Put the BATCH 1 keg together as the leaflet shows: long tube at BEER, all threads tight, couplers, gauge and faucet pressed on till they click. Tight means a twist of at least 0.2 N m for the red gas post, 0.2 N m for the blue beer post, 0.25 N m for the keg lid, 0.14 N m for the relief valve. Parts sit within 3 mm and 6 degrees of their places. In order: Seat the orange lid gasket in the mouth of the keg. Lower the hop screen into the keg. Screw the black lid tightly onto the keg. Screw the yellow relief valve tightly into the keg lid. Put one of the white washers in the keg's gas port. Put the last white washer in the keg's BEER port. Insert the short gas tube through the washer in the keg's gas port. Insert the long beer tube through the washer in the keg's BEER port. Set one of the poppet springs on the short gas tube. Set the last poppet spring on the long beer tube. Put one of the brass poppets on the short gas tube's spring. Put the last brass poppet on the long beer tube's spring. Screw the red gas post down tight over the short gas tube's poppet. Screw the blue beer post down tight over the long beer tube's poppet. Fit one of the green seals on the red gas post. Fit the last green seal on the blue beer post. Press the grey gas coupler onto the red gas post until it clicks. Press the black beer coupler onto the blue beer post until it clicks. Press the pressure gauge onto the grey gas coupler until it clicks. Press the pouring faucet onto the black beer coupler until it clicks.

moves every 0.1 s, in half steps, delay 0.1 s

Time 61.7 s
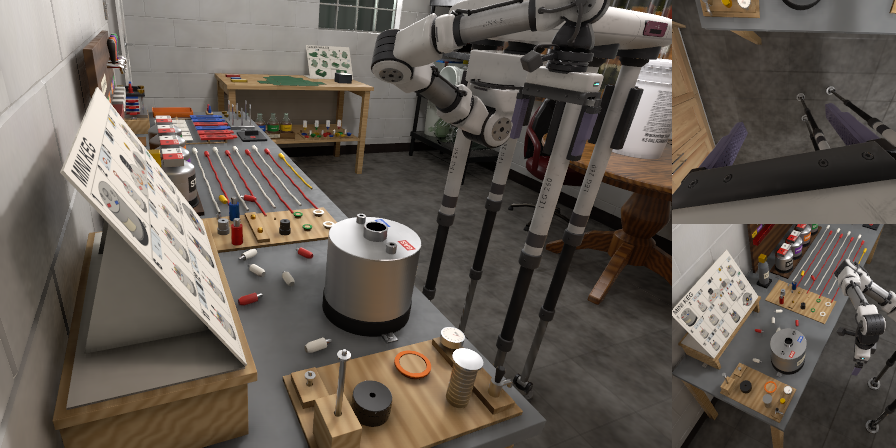C526 R601550442500600500440500580110e535521497

hold
R500494500
R500482500e500482500
R500464500e500464500
R500450500e500452500
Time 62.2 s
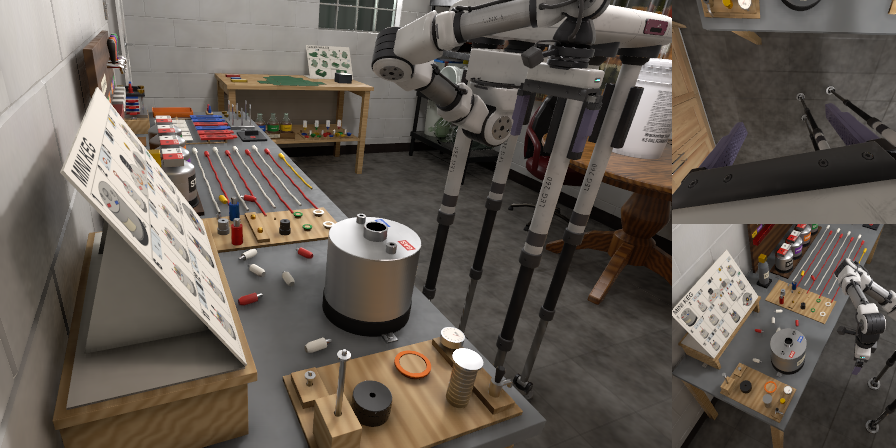C526 R601547442500600500440500580110e535520497

R500446500e503450500
R500452500e502454499
R500456500e500456500
R500466500e497460500
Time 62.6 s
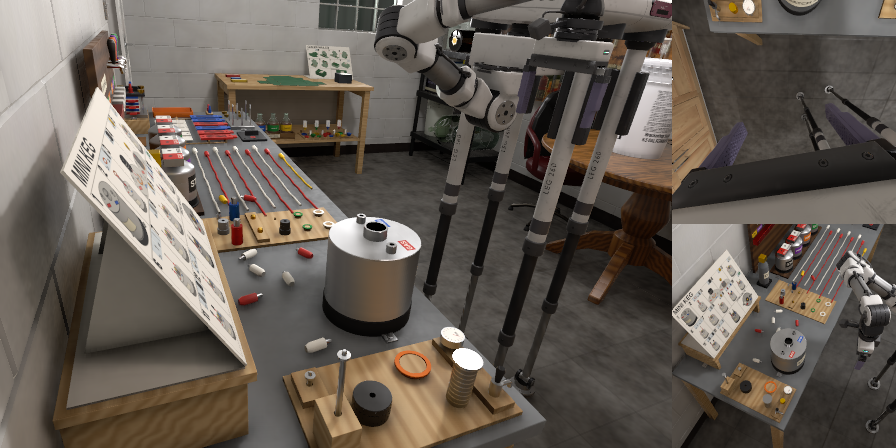C526 R601537442500600500439500580110e535510497

R500480500e497472500
hold
R500500500
hold
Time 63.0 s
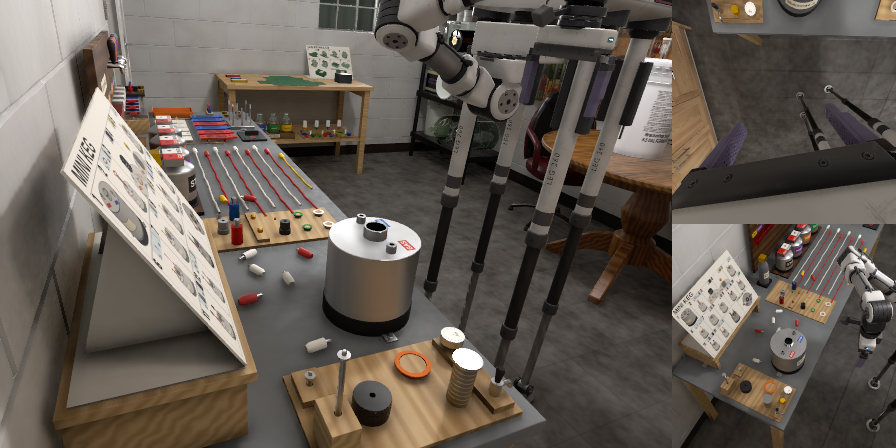C526 R601533442500600501440500580110e535504497

hold
hold
B504503500
B512510500
B523519500
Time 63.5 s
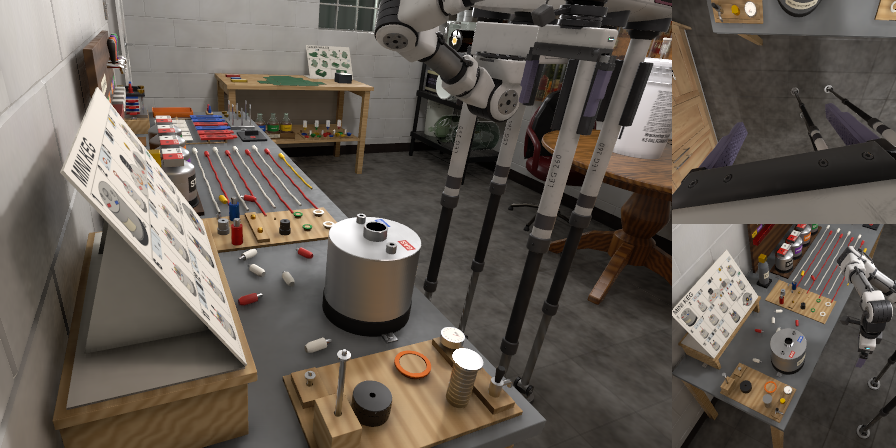C526 R600533442500600500440500580110e534504495

B533527500
B542533500
B547537500
B549539500
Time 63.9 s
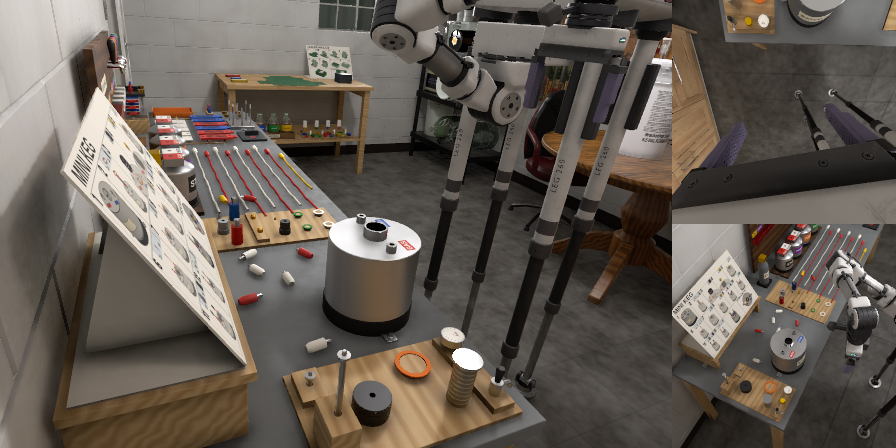C526 R597533427500600500440500580110e531504481

B548539500
B544535500
B537530500
B527522500
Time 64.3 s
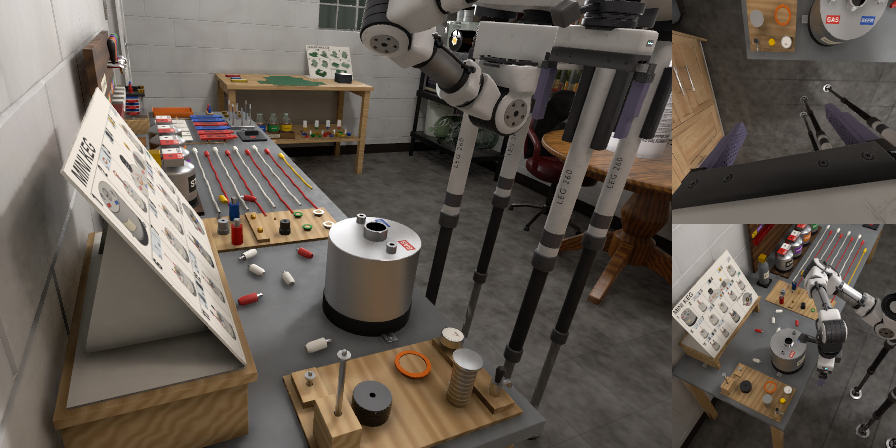C526 R590533400500600501440500580110e524504452

B517514500
hold
hold
hold
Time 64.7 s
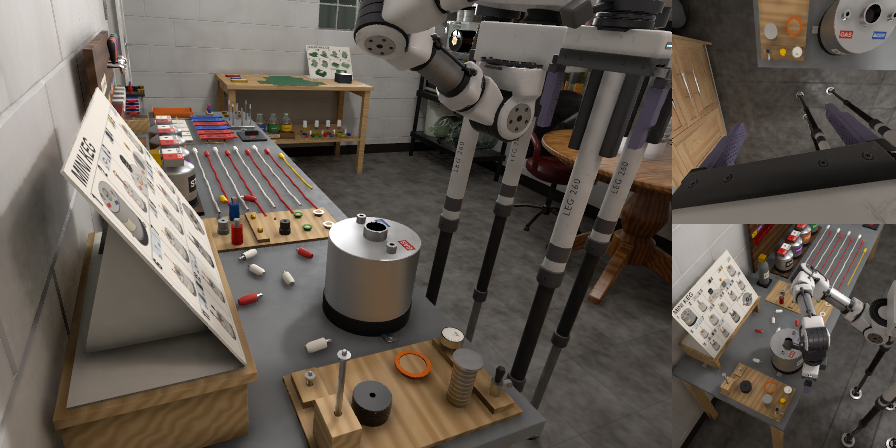C526 R588533392500600501440500580110e523504447

hold
hold
hold
hold
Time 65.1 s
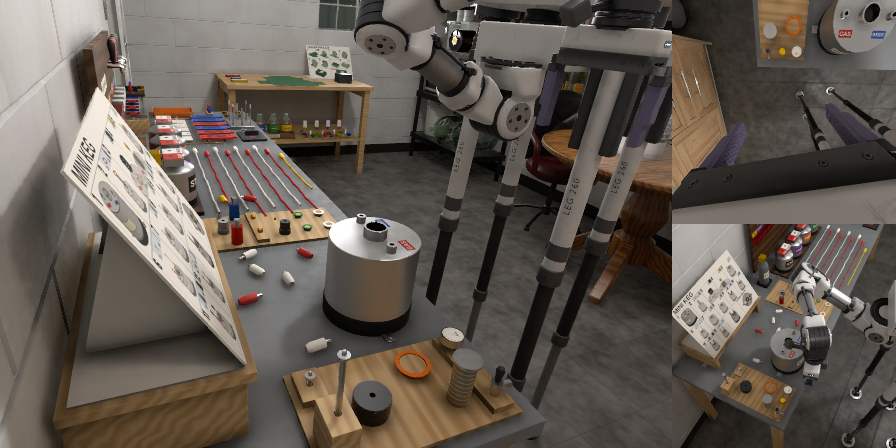C526 R588533392500600500440500580110e523504447

R493506498500506500500
R482520494500514500460
R467546492498522501500
R454572490498526501500
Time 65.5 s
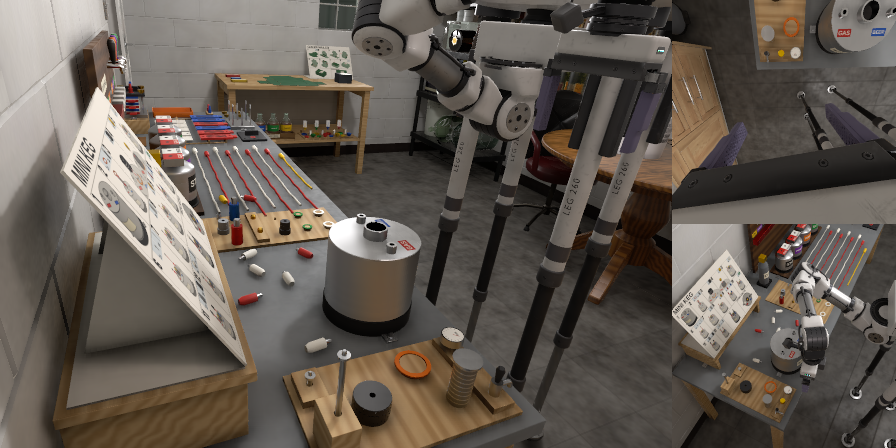C526 R585537392500600500447500585110e521506449

R445590489500526500500
R444598487499524498500
R444602487499520498500e469548532
R445604489500520500500
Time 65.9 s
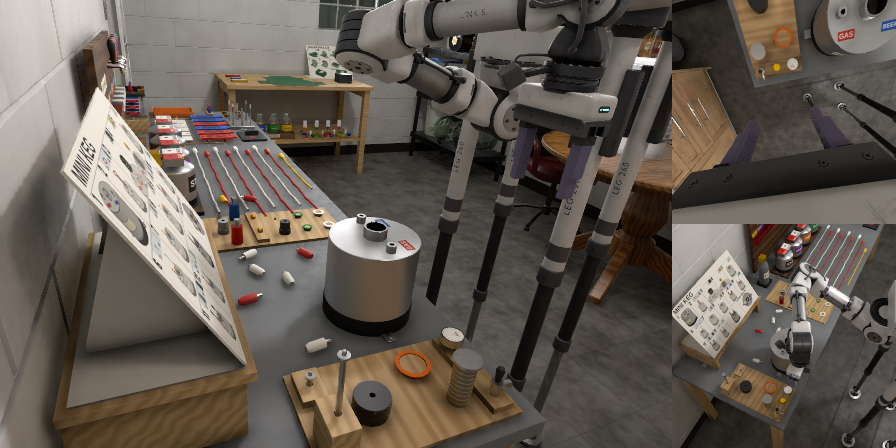C526 R574557389500600500462500592070e514516455

R445602489500518500500
R447602488500518500500
R446602486500518500500
R449604486500518500500e484548519
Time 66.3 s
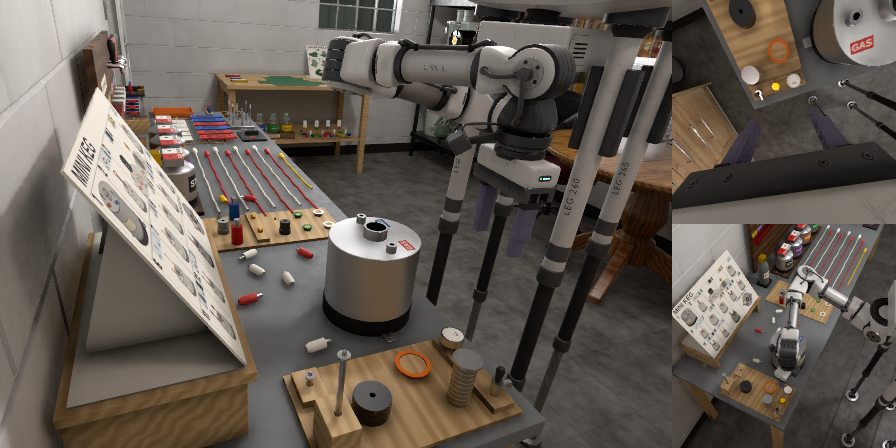C526 R562579387500600500474500597070e509527459

R450604488500518500500e486546520
R450604488498520501500e487552519
R450604488498520501500e492554512
R450604488497522500500e493552514
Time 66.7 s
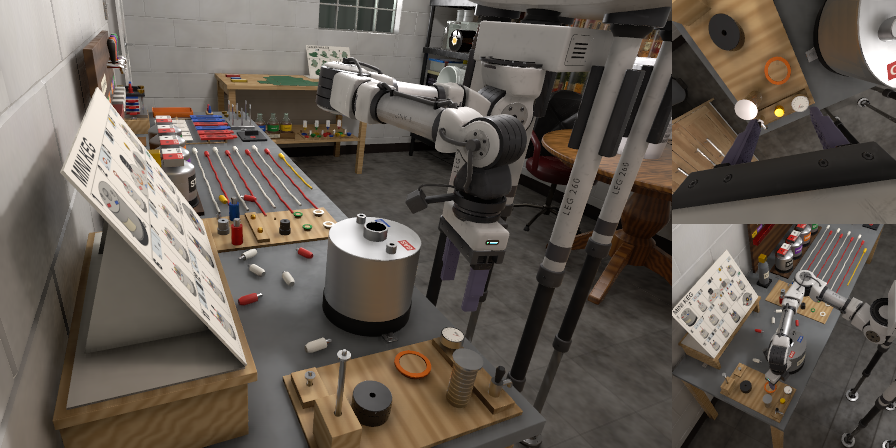C526 R552601384500600500488500599070e507537463

R453602488499524498500e495550510
R457594490500524500500
R469576492500518500500
R482552494498510501500
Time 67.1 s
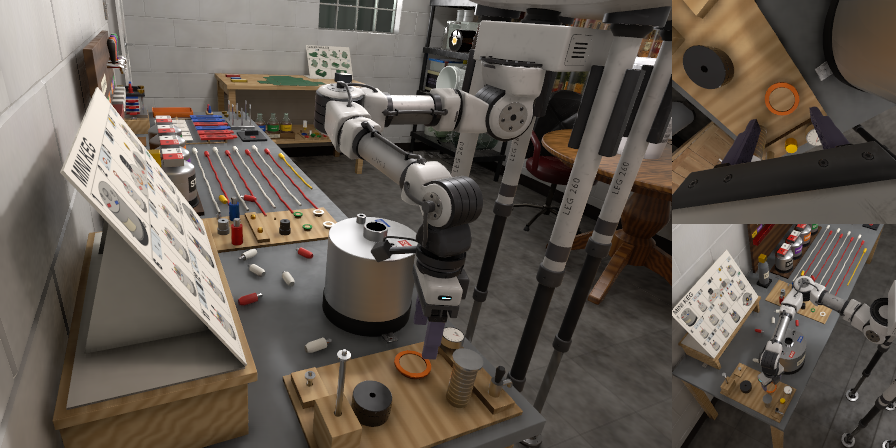C526 R543620382500600500503499600070e507547464

R493524498
hold
hold
R499500498
hold
